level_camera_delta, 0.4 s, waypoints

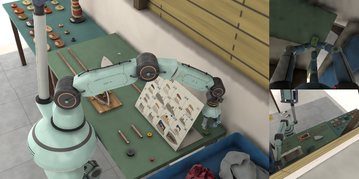R 377 1184 1162, 0 100 0, 31 0 -95, 20, tips 0 -18 146, 16 9 147, -16 9 147. Base. Camera 1246, 0 63 78, 100 0 0

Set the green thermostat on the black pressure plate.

R501532499500501500499t500500500i500500500m500500500 B500500500
